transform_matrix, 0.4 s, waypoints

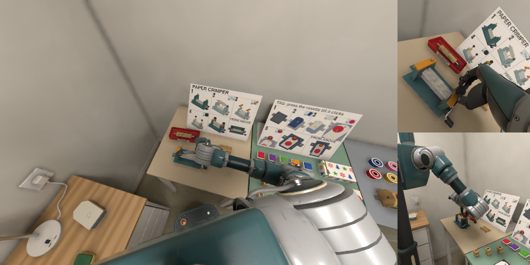R 414 -115 106, 0 1 -100, 97 -25 0, 20, tips 15 28 124, 24 64 125, 6 63 126, -10 42 56, -22 42 51. Base. Head -17 57. Camera 119 -24 779, 52 -15 -84, -29 -96 0
matrix: 0.253 0.967 -0.002 0.414 0.967 -0.253 0.009 -0.115 0.009 -0.004 -1.000 0.106; gripper: 0.020; thumb: 0.015 0.028 0.124; index: 0.024 0.064 0.125; middle: 0.006 0.063 0.126; ring: -0.010 0.042 0.056; little: -0.022 0.042 0.051
base: 0.000 0.000 0.000
head: -0.294 1.000

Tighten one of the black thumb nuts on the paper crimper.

matrix: 0.688 0.726 0.004 0.414 0.726 -0.688 -0.001 -0.115 0.002 0.004 -1.000 0.108; gripper: 0.019; ring: -0.010 0.043 0.056; little: -0.021 0.041 0.051
